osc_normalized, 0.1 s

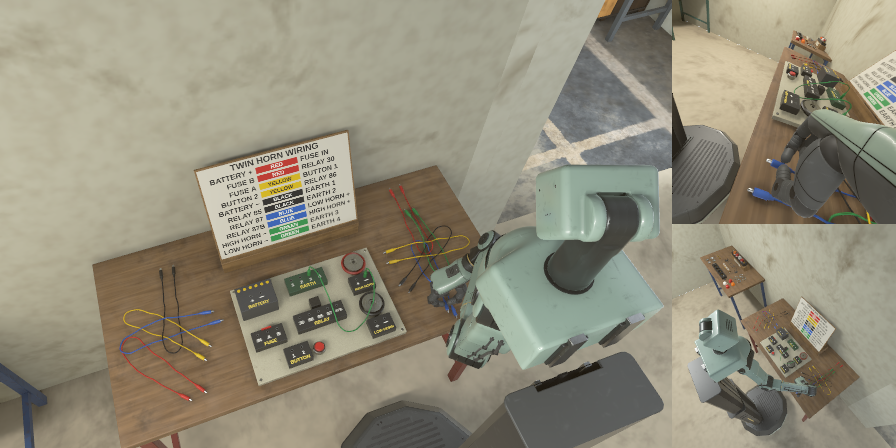R 363 -156 45, -19 -1 -98, 22 97 -5, 0, tips 22 42 129, 25 66 131, 8 54 76, -14 51 68. Base. Camera -202 447 1574, 52 -21 -83, -34 -94 3

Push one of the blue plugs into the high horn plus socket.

[0.003, -0.006, 0.018, 0.005, -0.015, -0.014, 1.00, 0.000, 0.010, -0.003, 0.003, -0.006, -0.001, 0.000, 0.000, 0.000, 0.000, 0.000, 0.000, 0.000, 0.000, 0.000]
